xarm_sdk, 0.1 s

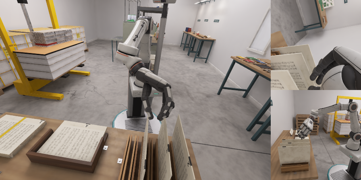R 728 -91 274, 63 -10 -77, 21 98 4, 14, tips 21 49 176, 30 84 178, 6 84 178, -17 85 173, -39 87 155. Camera 1087 -243 616, -85 15 -51, 14 99 5
arm.set_servo_cartesian([727.9, -90.6, 273.7, 176.9, 39.6, 165.7])
arm.set_gripper_position(88)
arm.move_thumb(21.0, 48.6, 176.2)
arm.move_index(30.2, 83.6, 178.2)
arm.move_middle(5.7, 84.5, 177.8)
arm.move_ring(-17.2, 84.5, 172.9)
arm.move_little(-39.0, 87.0, 154.6)

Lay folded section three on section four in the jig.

arm.set_servo_cartesian([748.0, -62.7, 270.6, 172.2, 39.6, 159.7])
arm.move_thumb(21.1, 48.5, 176.1)
arm.move_index(29.9, 84.0, 178.1)
arm.move_middle(6.4, 85.0, 178.0)
arm.move_ring(-17.2, 84.3, 172.6)
arm.move_little(-39.0, 86.6, 154.6)
